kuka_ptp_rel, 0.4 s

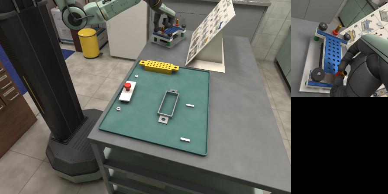R joints -39 6 106 8 -74 -10, 462 372 969, -1 4 -100, 65 76 2, 5, tips 23 38 129, 25 71 131, 8 54 75, -13 51 67. Torso joints 794. Camera 704 -603 1370, -24 69 -68, 94 34 1

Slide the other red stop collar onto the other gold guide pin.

PTP_REL {A1 0.02, A2 -0.37, A3 -1.32, A4 0.09, A5 1.68, A6 -0.28}
GRIP(0.0)
